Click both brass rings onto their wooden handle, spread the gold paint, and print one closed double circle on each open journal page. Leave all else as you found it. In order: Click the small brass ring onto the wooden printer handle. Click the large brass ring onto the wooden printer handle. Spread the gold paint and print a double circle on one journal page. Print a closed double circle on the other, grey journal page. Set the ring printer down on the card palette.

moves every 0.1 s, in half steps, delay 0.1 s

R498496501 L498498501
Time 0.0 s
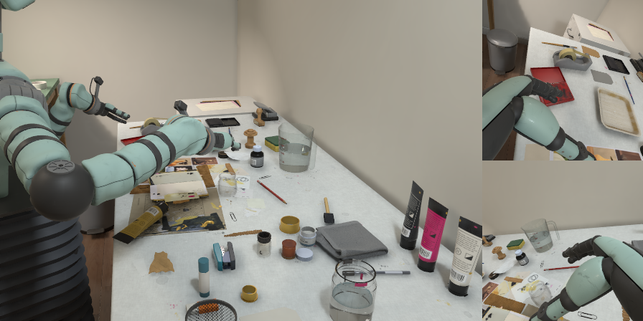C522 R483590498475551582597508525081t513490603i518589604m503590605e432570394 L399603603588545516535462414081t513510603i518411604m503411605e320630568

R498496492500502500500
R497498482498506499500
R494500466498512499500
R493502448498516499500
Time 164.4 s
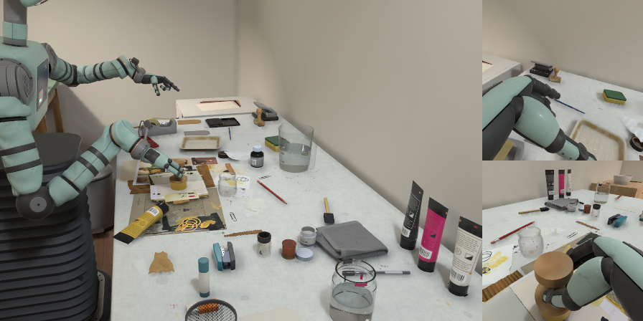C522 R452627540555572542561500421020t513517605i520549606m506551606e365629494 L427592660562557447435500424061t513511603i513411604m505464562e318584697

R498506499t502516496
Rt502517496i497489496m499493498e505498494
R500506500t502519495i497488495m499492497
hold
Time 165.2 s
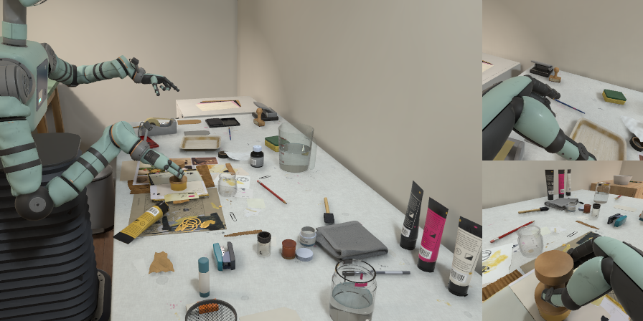C522 R452627540555572542561500421020t514518605i520550606m506551606e365628493 L427593660562557447435500424061t513511603i513411604m505464562e319584697

R496468509t501517496i498490496m499493498
R492464523500496500500t501514497i499491497m499495499
R488468537500494500500m499495498e515502531
R486480546500490500500e516500525
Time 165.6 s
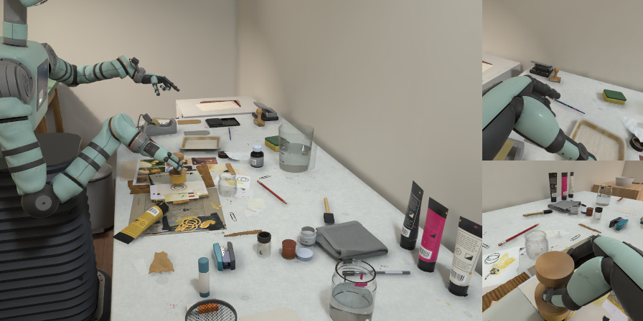C522 R451621545553573543563500423020t513518605i521550606m506551607e367629500 L427592660562557447435500424061t513511603i513411604m505464562e318584697

R487494550500488500500e510500520
R487504548500490500500e506500515
R487508541502492499500e504502513
R489508528e501502510
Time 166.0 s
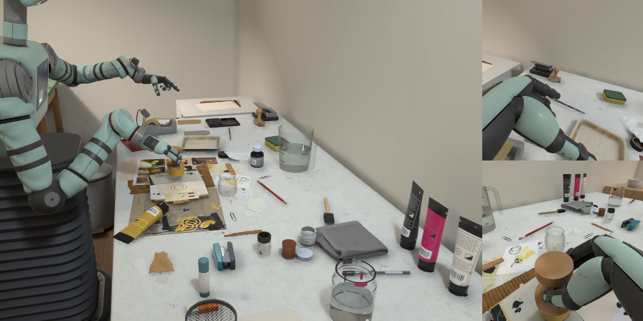C522 R448622555550573547568500427020t513518605i521549606m506551606e369629503 L427592660562557447435500424061t513511603i513411604m505464562e318584697

R494504516500498500500
R498500507
hold
hold
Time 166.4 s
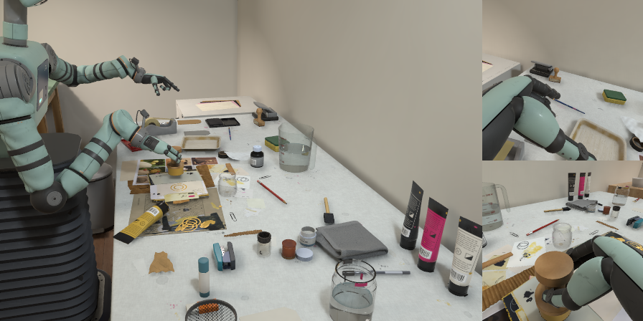C522 R448623559550573548570500428020t513518605i521549606m506551606e369630505 L427592660562557447435500424061t513511603i513411604m505464562e319584697

hold
hold
hold
R499496496
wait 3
R498504499
R498510499
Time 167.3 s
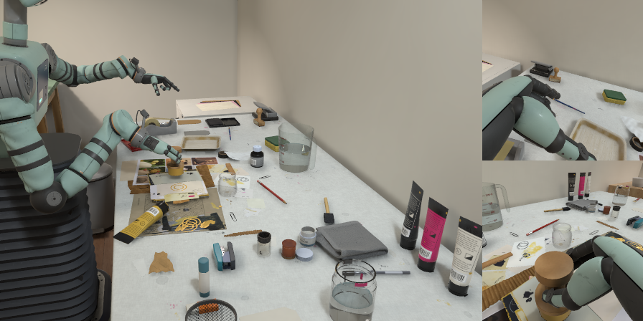C522 R448623559550573548570500428020t513518605i521549606m506551606e369630504 L427592660562557447435500424061t513511603i513411604m505464562e319584697

R498512499
R497514497498500499500
R497512497
R498510499
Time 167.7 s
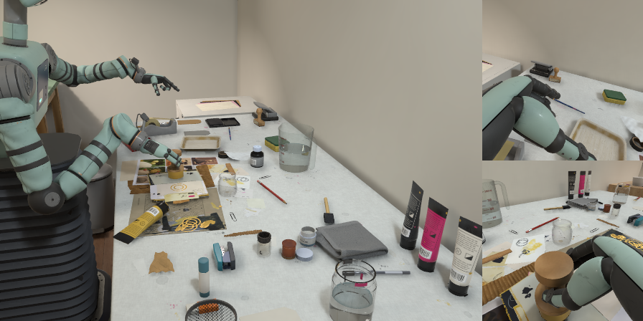C522 R447626559550573547570499428020t513518605i521549606m506551606e368630503 L427592660562557447435500424061t513511603i513411604m505464562e319584697

R499508498t503515497
R499508498t503516496m499494498
R499508498501500502500t503518496i497490496m499493498
Rt502519495i497489496
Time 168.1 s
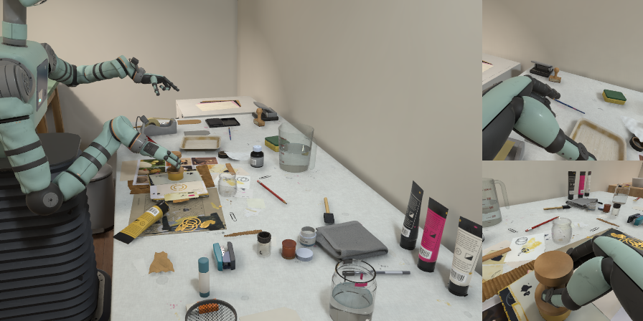C522 R447628559550572547570498428020t514518605i520549606m506551606e368630502 L427592660562557447435500424061t513511603i513411604m505464562e319584697

Rt502520494m499492497
hold
Rt502520495
hold
R499504498
R499500498
R499490498
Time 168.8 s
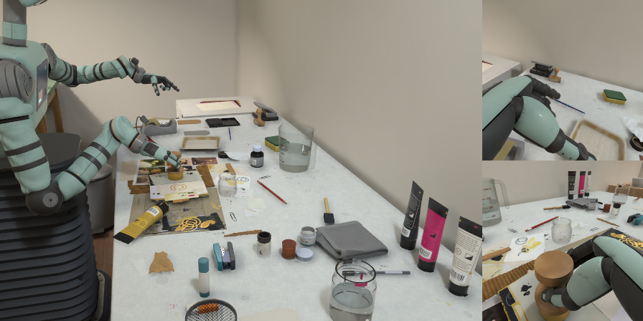C522 R447628559550573547570498428020t514518605i520549606m506551606e368630502 L427592660562557447435500424061t513511603i513411604m505464562e319584697

R502478491e509498504
R505466480t501517496i498490496m499494498e512496499
R509464458500504500500t501514497i499491497m499495499e507496490
R516470435500508500500
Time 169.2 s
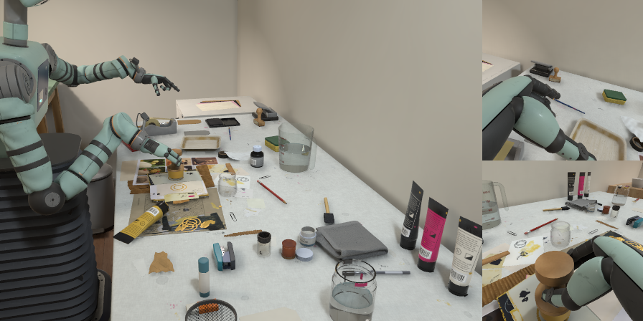C522 R448624557550573547570499428020t513518605i520549606m506551606e369629502 L427593660562557447435500424061t513511603i513411604m505464562e319584697

R523482416500514500500
R528492404500520500500e498494465
R529496400500524500500t502517496i498491496m500495498e499492463
R528496398500526500500t502515496e499494467
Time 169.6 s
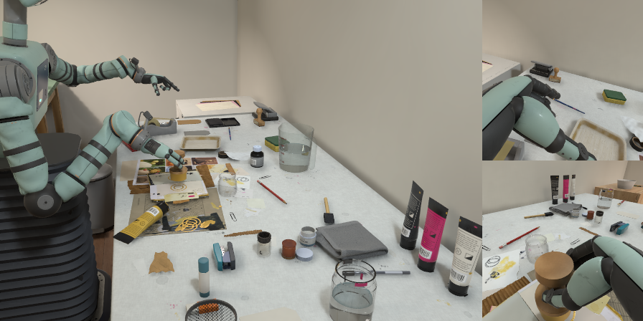C522 R454620537555573541560499420020t513517605i521549606m505551606e368628494 L427592660562557447435500424061t513511603i513411604m505464562e318584697

R528496398499526498500t502517496e500494471
R528496398499526498500t503519495i498490496m500494497e502492472
R528498398500526500500t503521495i498489496m500493497e507490473
R529500400500524500500e509490474
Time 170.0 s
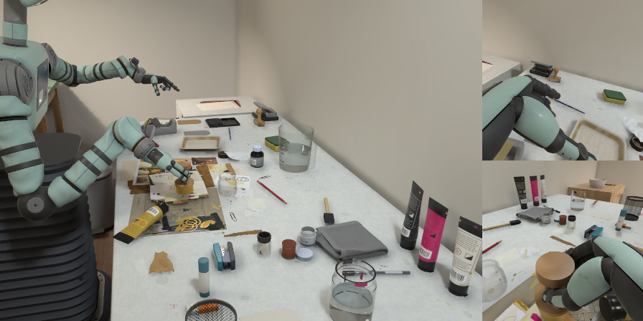C522 R461620514562573530544499410020t513518604i521549605m506551606e369626488 L427592660562557447435500424061t513511603i513411604m505464562e318584697

R526506405500520500500t503520495e506488469
R525514414500516500500e503486466
R518526432498510499500e494488466
R511534453498506499500e490490472
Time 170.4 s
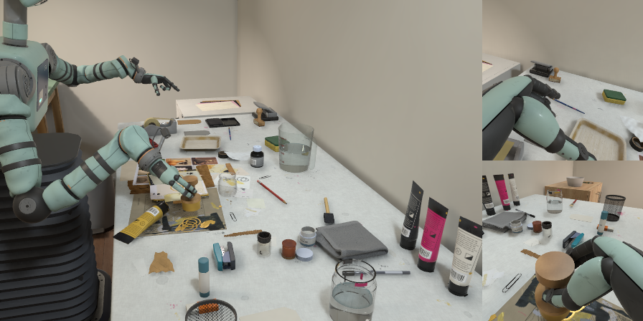C522 R467622496565573522532500405019t513518605i521549605m506551606e369624482 L427592660562557447435500424061t513511603i513411604m505464562e318584697

R505532476t503517496i497491497m499494498e491494482
R500526492500500500500t503515497i497492497m499495498
R498516499
R498506501
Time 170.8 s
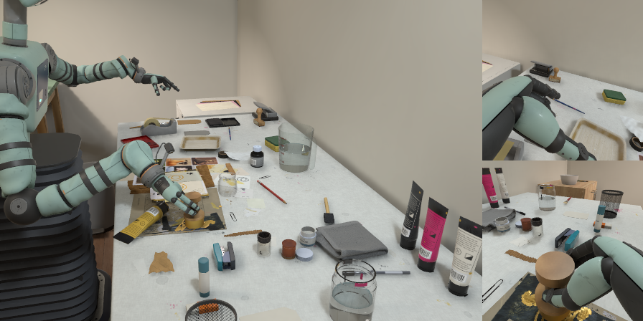C522 R469630489566573520530499405020t513518605i520549606m506551606e367623478 L427592660562557447435500424061t513511603i513411604m505464562e318584697

hold
Rt502517496i498491496m499494498
Rt502518495i498490496m499493498
Rt502520495i498489496
Rt502515496i499492497m500494498
Rt501505499i500497499m500498499
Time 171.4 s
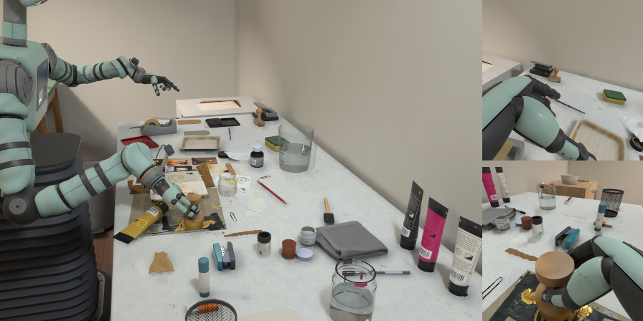C522 R469630489566573520530499405020t513518605i520549605m506551606e367623478 L427592660562557447435500424061t513511603i513411604m505464562e319584697

R498500499t500499500i500501500m500501500
Rt500499500m500502500
R498500499t500498500i499502500m500502500
Rt500498500i499502500m500503500
Rt500495500i500507500m500507500
Rt500492500i500514500m499516499
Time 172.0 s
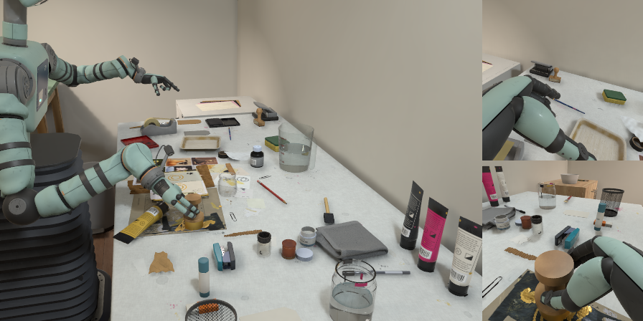C522 R469631489566573520530499405026t513514605i519552606m506554606e366623478 L427592660562557447435500424061t513511603i513411604m505464562e319584697

Rt500488500i500518500m499518499
Rt499486500i500519500m500518500
Rt499484499i500518499m500516500
Rt500490500
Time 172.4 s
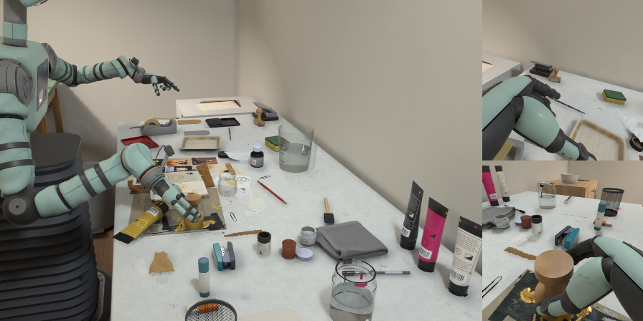C522 R469631489566573520530499405067t513498605i520577606m505578606e366623478 L427592660562557447435500424061t513511603i513411604m505464562e319584697

Rt500497500
Rt500502500
hold
R496496499
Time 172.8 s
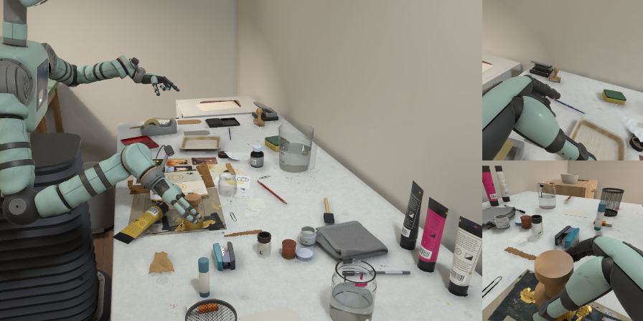C522 R469631489566573520530499405075t513496605i520582605m505583605e366623478 L427592660562557447435500424061t513511603i513411604m505464562e319584697

R491494496
R484490494
R477482492
R469474488
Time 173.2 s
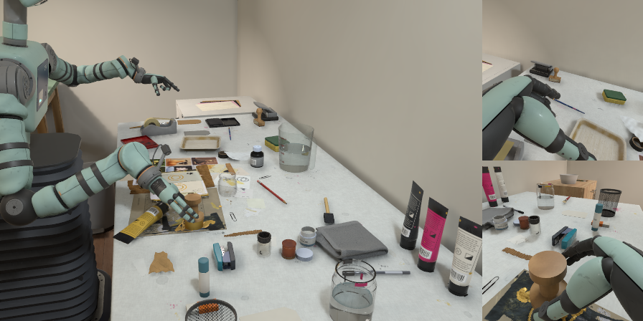C522 R466629488566573520530499405075t513496604i520582605m505583605e365623477 L427592660562557447435500424061t513511603i513411604m505464562e319584697

R466466485e480498487
R479456477501500496500e491492482
R495448468502500493500e503490480
R510442462502500493500e517486480
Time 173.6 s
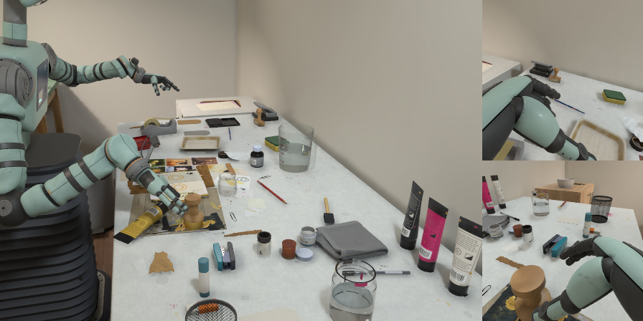C522 R461621484567571520530499405075t513496604i520582605m505583605e361622475 L427592660562557447435500424061t513511603i513411604m505464562e319584697

R519438457502500493500e525482478
R521438456504500493500e527480478
R520442461502500491500e525480480
R514456471500500494500e518484484
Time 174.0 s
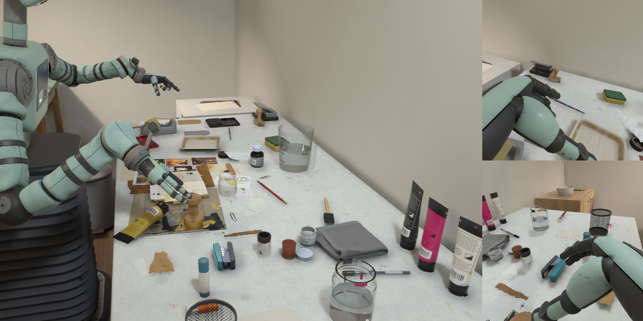C522 R466608475571567522530500405075t513496604i520582605m505583605e365618470 L427592660562557447435500424061t513511603i513411604m505464562e319584697

R507472481501502496500e512490490
R501484489e507496496
hold
R500496500
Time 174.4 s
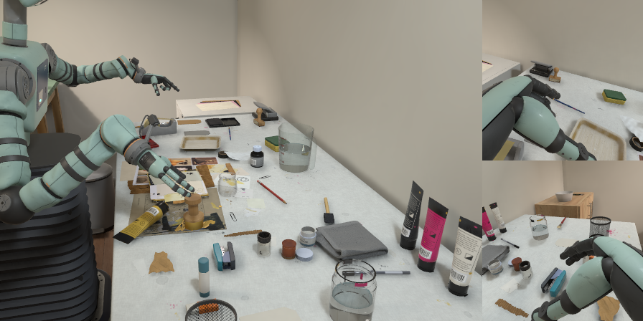C522 R467603471572565522529499404075t513496604i520582605m505583605e368616467 L427592660562557447435500424061t513511603i513411604m505464562e319584697

hold
R498498501
hold
hold
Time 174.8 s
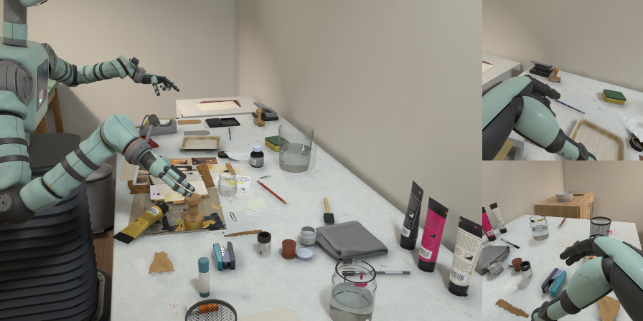C522 R467603471573565522529499404075t513496604i520582605m505583605e368616467 L427592660562557447435500424061t513511603i513411604m505464562e319584697

hold
hold
hold
hold
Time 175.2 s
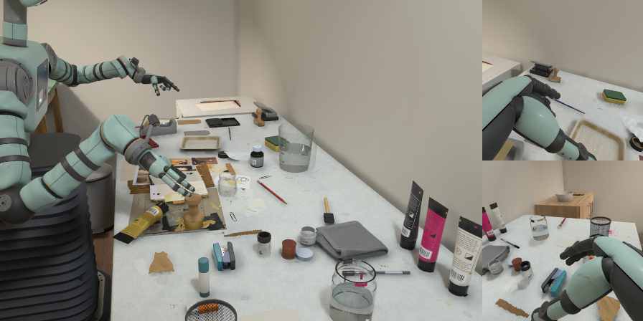C522 R467603471573565522529499404075t513496604i520582605m505583605e368616467 L427592660562557447435500424061t513511603i513411604m505464562e319584697

hold
hold
hold
hold
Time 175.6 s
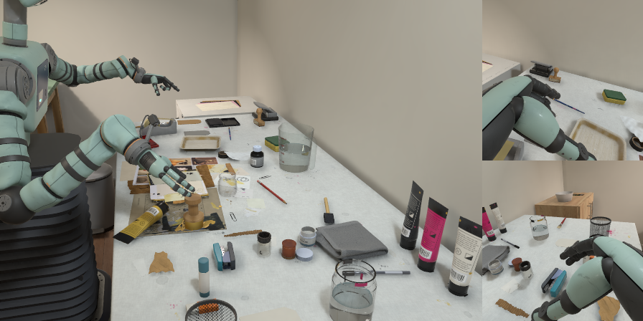C522 R467603471573565522529499404075t513496604i520582605m505583605e368616467 L427592660562557447435500424061t513511603i513411604m505464562e319584697

done
